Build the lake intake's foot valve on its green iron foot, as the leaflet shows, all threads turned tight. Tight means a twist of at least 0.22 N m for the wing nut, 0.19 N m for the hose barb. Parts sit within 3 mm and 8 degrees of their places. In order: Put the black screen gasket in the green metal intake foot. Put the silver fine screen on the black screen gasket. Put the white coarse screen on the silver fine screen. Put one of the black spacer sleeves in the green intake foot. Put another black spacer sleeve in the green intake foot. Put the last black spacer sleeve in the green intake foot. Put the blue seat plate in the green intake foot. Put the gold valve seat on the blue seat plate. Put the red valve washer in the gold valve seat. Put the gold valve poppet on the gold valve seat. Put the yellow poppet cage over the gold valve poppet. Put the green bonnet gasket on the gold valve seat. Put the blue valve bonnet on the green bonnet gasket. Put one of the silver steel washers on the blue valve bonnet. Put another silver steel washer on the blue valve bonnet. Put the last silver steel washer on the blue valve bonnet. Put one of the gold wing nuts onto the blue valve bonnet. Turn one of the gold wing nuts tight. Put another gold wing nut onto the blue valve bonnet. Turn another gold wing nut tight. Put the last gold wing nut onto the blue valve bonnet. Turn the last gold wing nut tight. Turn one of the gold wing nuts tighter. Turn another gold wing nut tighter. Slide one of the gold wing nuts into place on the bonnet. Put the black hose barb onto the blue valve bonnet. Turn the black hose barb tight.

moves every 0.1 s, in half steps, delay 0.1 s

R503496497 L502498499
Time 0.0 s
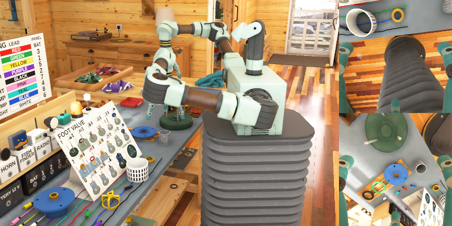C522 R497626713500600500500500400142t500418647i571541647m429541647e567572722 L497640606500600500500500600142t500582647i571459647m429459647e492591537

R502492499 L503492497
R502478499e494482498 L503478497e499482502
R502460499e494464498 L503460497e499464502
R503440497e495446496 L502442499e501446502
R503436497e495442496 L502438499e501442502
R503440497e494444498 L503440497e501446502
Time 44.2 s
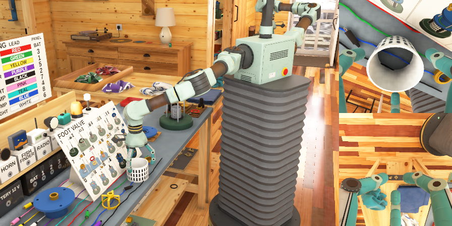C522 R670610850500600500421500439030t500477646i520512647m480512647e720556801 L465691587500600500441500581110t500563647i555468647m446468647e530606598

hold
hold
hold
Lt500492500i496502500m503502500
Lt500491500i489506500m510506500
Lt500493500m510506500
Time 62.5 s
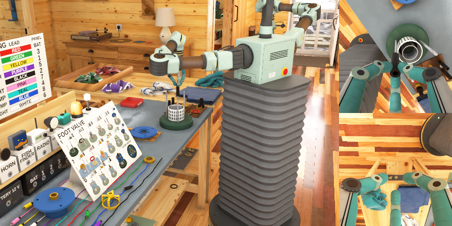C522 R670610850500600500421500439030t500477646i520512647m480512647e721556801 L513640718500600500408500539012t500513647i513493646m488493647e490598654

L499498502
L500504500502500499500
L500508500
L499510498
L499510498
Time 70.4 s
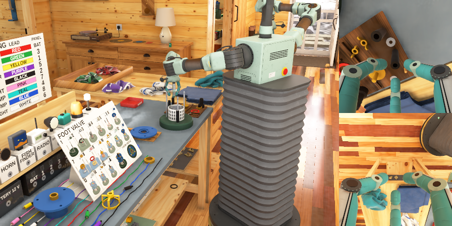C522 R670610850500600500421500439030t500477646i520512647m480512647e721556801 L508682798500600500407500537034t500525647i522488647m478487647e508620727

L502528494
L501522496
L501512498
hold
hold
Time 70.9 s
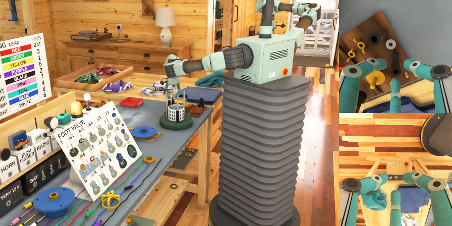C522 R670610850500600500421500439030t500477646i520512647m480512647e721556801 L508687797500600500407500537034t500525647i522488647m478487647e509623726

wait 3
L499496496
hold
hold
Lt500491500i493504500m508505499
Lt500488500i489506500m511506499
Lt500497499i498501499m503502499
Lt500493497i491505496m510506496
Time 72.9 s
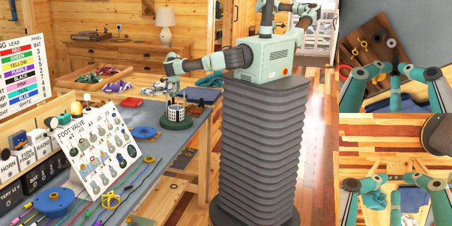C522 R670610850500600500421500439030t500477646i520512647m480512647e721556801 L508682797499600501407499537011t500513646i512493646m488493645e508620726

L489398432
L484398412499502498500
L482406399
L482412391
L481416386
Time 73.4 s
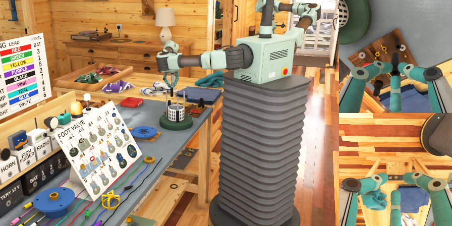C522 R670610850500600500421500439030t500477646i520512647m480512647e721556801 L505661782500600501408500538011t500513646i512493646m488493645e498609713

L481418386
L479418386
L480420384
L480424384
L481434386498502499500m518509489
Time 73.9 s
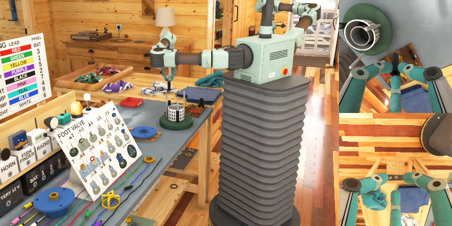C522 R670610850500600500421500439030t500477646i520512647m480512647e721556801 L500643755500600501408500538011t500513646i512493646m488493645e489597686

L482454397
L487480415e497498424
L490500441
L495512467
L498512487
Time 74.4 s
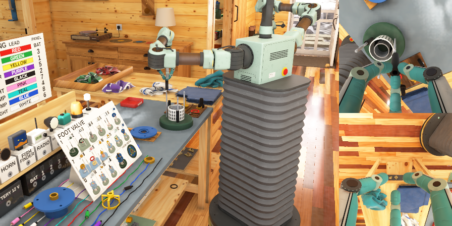C522 R670610850500600500421500439030t500477646i520512647m480512647e721556801 L498638739500600500408500539011t500513646i512493646m488493645e488595671

hold
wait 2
L501498496
hold
hold
L500500500
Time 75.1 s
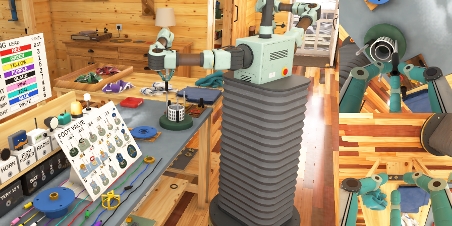C522 R670610850500600500421500439030t500477646i520512647m480512647e721556801 L498640738500600500408500539011t500513646i512493646m488493645e488596670

L499502504
L499506504
L500508500
L501510498
L501510496
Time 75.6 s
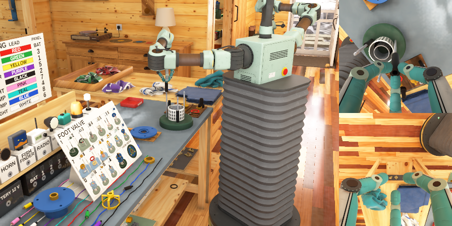C522 R670610850500600500421500439030t500477646i520512647m480512647e721556801 L497641739500600500408500539011t500513646i512493646m488493645e488596671

L501510496
L499508498
L499506498
hold
hold
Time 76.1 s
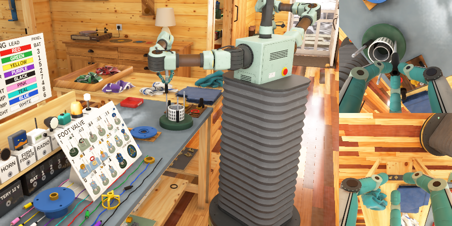C522 R670610850500600500421500439030t500477646i520512647m480512647e721556801 L497643739500600500408500539011t500513646i512493646m488493645e488598671

hold
L502506499
L503518497
L501540496
L501558496i480510487m518509489
L501572498
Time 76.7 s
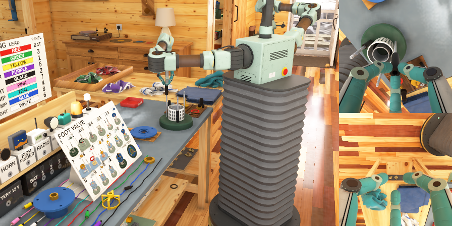C522 R670610850500600500421500439030t500477646i520512647m480512647e721556801 L497646739500600500408500539011t500513646i512493646m488493645e488599670

L501586496i482511489m518510489
L499582498
L501580496502500501500
L501576496
L502570499
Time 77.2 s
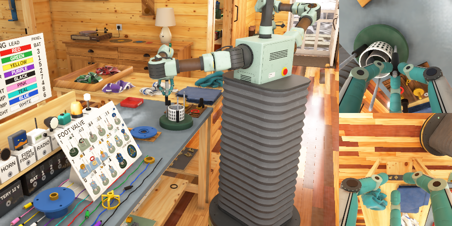C522 R670610850500600500421500439030t500477646i520512647m480512647e721556801 L497663739500600499408500539011t500513646i512493645m488493645e489608669

L501558498
L501546498
L501530498
L501518498
L501508498
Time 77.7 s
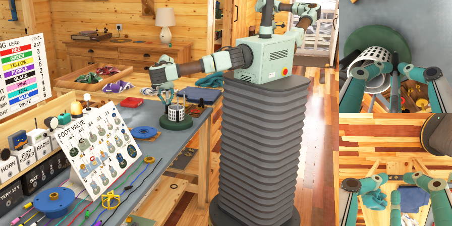C522 R670610850500600500421500439030t500477646i520512647m480512647e721556801 L497676739500600500408500539011t500513646i512493645m488493645e490615669

hold
hold
hold
Lt500489495i486508492m514508492
L501492498t500496499i495503498m505503498
L501478498t500501500i501500500m499500500
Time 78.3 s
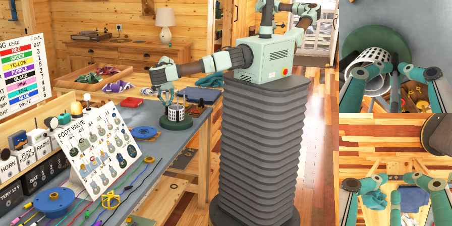C522 R670610850500600500421500439030t500477646i520512647m480512647e721556801 L497677739500600500408500539011t500513646i512493645m488493645e490615669

L501456498t500502500i502499500m498499500
L501424498t500503499i503498499m497498499
L500396500t500504499i503498499m497498499
L502384513t500508500i507496500m493496500
L506392531i506496501
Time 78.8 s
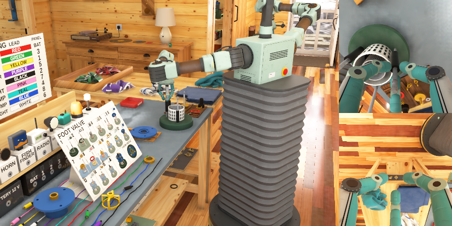C522 R670610850500600500421500439030t500477646i520512647m480512647e721556801 L497666739500600500408500539018t500517646i515491645m485491645e489610669

L509432563t500505501m495497501
L509478592
L511524612498498499500
L511552618500498500500t500501500
L514570615
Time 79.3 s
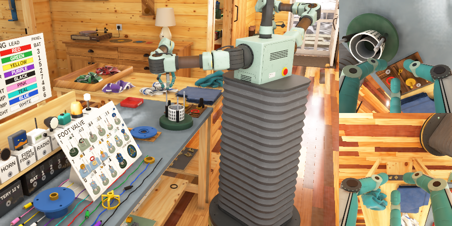C522 R670610850500600500421500439030t500477646i520512647m480512647e721556801 L499655753500600500408500539032t500524647i521488646m479488646e489604684

L514580608
L513584600
L512586589i501500500
L508580567
L505570545
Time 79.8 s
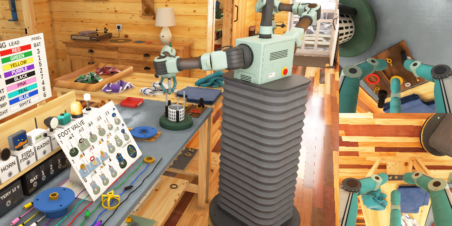C522 R670610850500600500421500439030t500477646i520512647m480512647e721556801 L501671777501600499408501538033t500525646i521488646m479488646e495613707

L502550523502498501500
L500532508
hold
hold
L501500498
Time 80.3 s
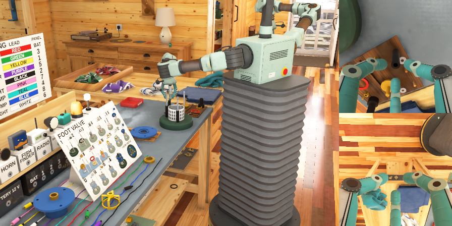C522 R670610850500600500421500439030t500477646i520512647m480512647e721556801 L502682783501600500407501537034t500525646i522488646m479488646e500620713

L501498498
hold
hold
L499510496
L499524496
L499530496
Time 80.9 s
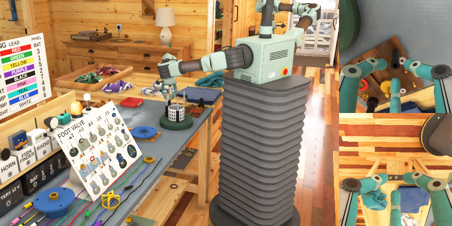C522 R670610850500600500421500439030t500477646i520512647m480512647e721556801 L502683783500600500407500537034t500525646i522488646m479488646e500620713

L501524498
L499512498
hold
hold
L501498496
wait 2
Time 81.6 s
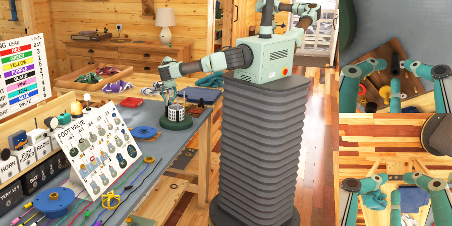C522 R670610850500600500421500439030t500477646i520512647m480512647e721556801 L502687783500600500407500537034t500525646i522488646m479488646e500623713

Lt500492500i493504500m506503500
Lt500488500i490505500m509505500
Lt500489500i490506500m509505500
Lt500498499i497502499m503502499
Lt500493496i490506495m510506495
Lt500487493i484509490m516509490
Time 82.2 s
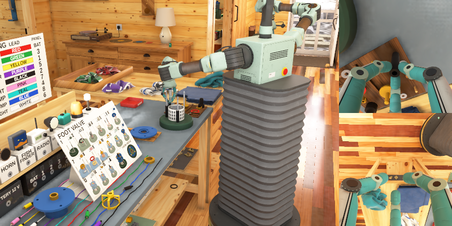C522 R670610850500600500421500439030t500477646i520512647m480512647e721556801 L502687783500600500407500537015t500515647i514492647m486492646e500623713

Lt500484492i481511488m519511488
Lt500486493m518510489
L499492498
L499484498
L501466496i482509489
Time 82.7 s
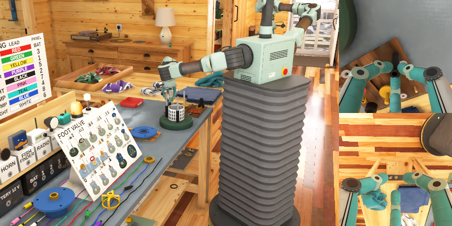C522 R670610850500600500421500439030t500477646i520512647m480512647e721556801 L502687783500600500407500537011t500512645i512494645m487493645e500623713

L502446492
L511422478
L521404458
L530392440
L536392425500502500500
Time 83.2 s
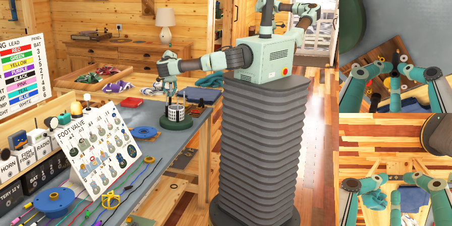C522 R670610850500600500421500439030t500477646i520512647m480512647e721556801 L503676781500600500407500537011t500512645i512493645m487493645e497616710

L541396416e473454442
L545400411
L547402410
L548404408
L548410406
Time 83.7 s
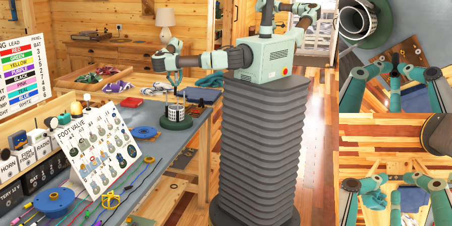C522 R670610850500600500421500439030t500477646i520512647m480512647e721556801 L512654764499600501408499538011t500512645i512493645m487493645e491605697

L548418406
L544438415498502499500
L538464428
L526488447
L515504469
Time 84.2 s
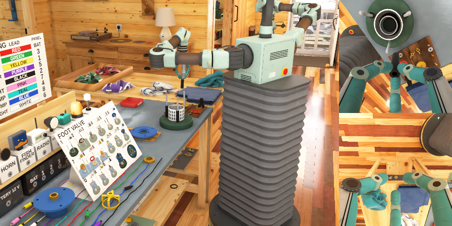C522 R670610850500600500421500439030t500477646i520512647m480512647e721556801 L521639746499600501408499539011t500512645i512493645m487493645e489597686

L506510485i481509489
hold
hold
hold
hold
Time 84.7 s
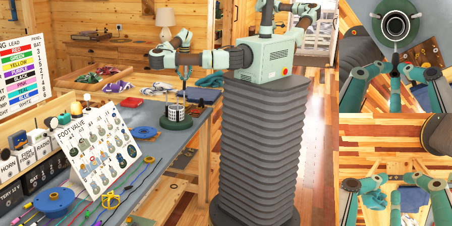C522 R670610850500600500421500439030t500477646i520512647m480512647e721556801 L523640742500600500408500539011t500512645i512493645m487493645e489598684

L499498498501500498500
hold
L496498499499500496500
L497498497499500496500
L497500497499500496500
L497500497499500496500
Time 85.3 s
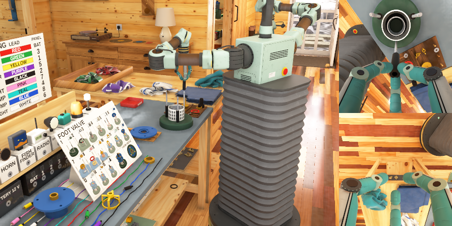C522 R670610850500600500421500439030t500477646i520512647m480512647e721556801 L523640742502600499408502539011t500512645i512493645m487493645e489599683

L497502497
L497504497
L499508498
L499510498
L501512498
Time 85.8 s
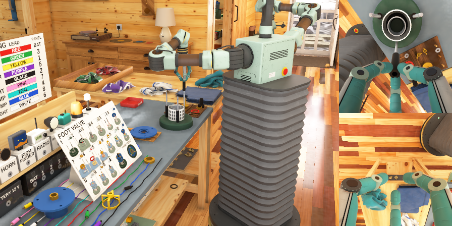C522 R670610850500600500421500439030t500477646i520512647m480512647e721556801 L523641742504600499408504539011t500512645i512493645m487493645e489600683

L501512498
L501508496i481508489m519510489
hold
hold
hold
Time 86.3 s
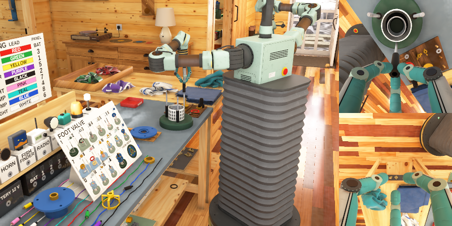C522 R670610850500600500421500439030t500477646i520512647m480512647e721556801 L523643742504600499408504539011t500512645i512493645m487493645e489601682

L501508498
L501520498
L499542498
L499558498
L499572496
L501578496
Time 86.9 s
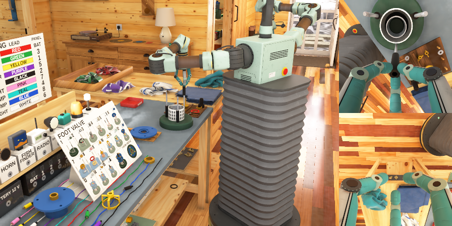C522 R670610850500600500421500439030t500477646i520512647m480512647e721556801 L522649742504600499408504539011t500512645i512493645m487493645e489605682

L501582496
L501582498
L501578496
L501572496t500488494i481509488m520510488
L501560496
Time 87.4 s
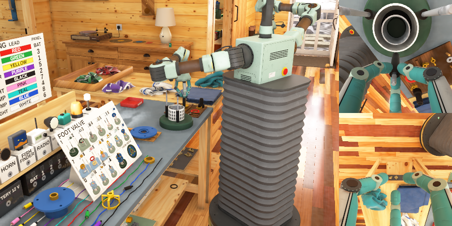C522 R670610850500600500421500439030t500477646i520512647m480512647e721556801 L523667742504600499408504539011t500512645i512493645m487493645e490615680

L499546498
L499530498
L499518498
hold
hold
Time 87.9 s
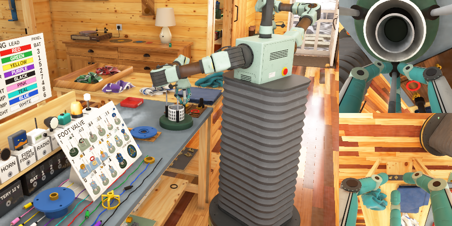C522 R670610850500600500421500439030t500477646i520512647m480512647e721556801 L523677742504600499408504539011t500512645i512493645m487492645e491620679

L501500498
hold
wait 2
L501496498t500491496i485507492m515508492
L501494498t500497499i495502498m505503498
L501488498t500501500i501500500m499500500
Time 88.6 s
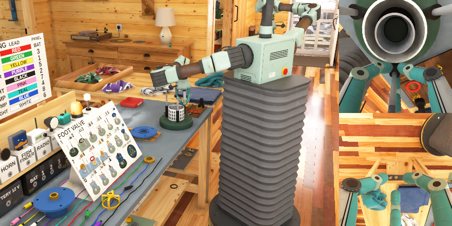C522 R670610850500600500421500439030t500477646i520512647m480512647e721556801 L523677742504600499408504539012t500513646i512493646m487492646e491620679

L499478498t500502500i502499500m498499500
L499462496t500503499i502498499m498498499
L499446496t500504499i503498499m497498499
L501430498t500513500i511494500m489493500
L501418498t500521501i518490501m482490501
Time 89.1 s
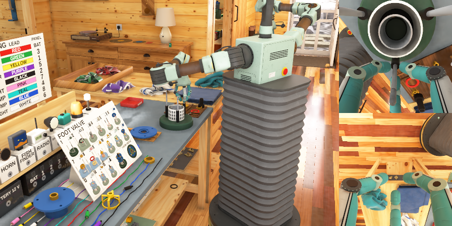C522 R670610850500600500421500439030t500477646i520512647m480512647e721556801 L522669742503600499408504539023t500519645i517490645m482489645e490616679

L497410495t500527501i523487501m477487501
L494408492501502498500t500528501i525486501m475486501
L482414482501504498500t500528500i525486500m475485500
L470426473500506500500t500527500i526485500m475485500
L455444460500510500500t500528500i525486500m475486500
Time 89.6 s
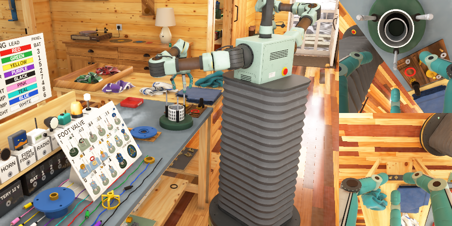C522 R670610850500600500421500439030t500477646i520512647m480512647e721556801 L520651740504600500409504541105t500561647i552470647m447469647e489605678

L444464448500514500500t500518500i519489499m482490499
L436484442502516501500t500509500
L433498439501516502500t500506499
L431510438501516502500
L433516439499516502500t500502500
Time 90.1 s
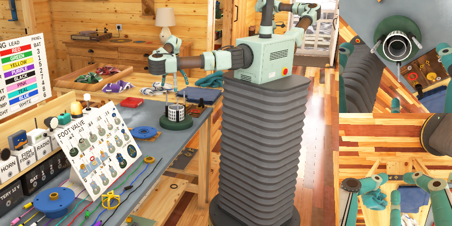C522 R670610850500600500421500439030t500477646i520512647m480512647e721556801 L508647730503600500413503549142t500582647i570459646m430459646e489601665

L433520439499516502500
L433520439499516502500
L432520441501516502500
L434518441502516501500
L434518441501516502500
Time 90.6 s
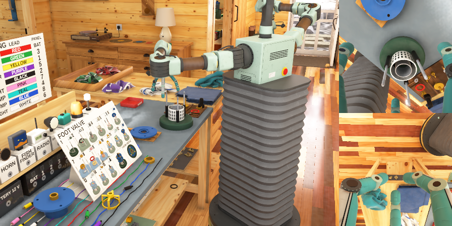C522 R670610850500600500421500439030t500477646i520512647m480512647e721556801 L494652718502600500420502560142t500582647i570459646m430459646e492600649

L434520439501514502500
L434522439499514502500
L434522439499516502500
L436526442501516502500
L437534444501514502500
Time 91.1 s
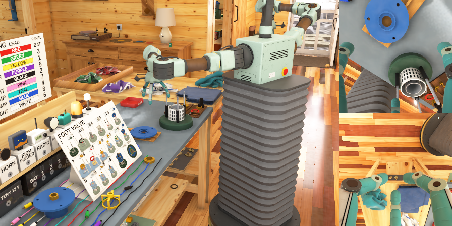C522 R670610850500600500421500439030t500477646i520512647m480512647e721556801 L478657704501600500428501569142t500582647i570459646m430459646e497600636

L442544448501514502500
L447554453499512502500
L457566460499510502500
L467574470499508502500
L479580479
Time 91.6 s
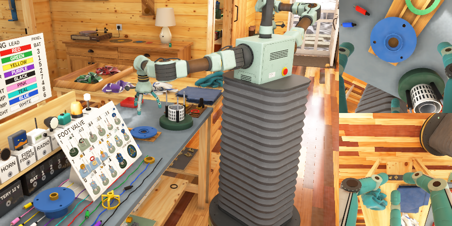C522 R670610850500600500421500439030t500477646i520512647m480512647e721556801 L467668695501600500434500575142t500582647i570459646m430459646e498601633

L491584489
L497582495
L501578498
L502566499
L503556497
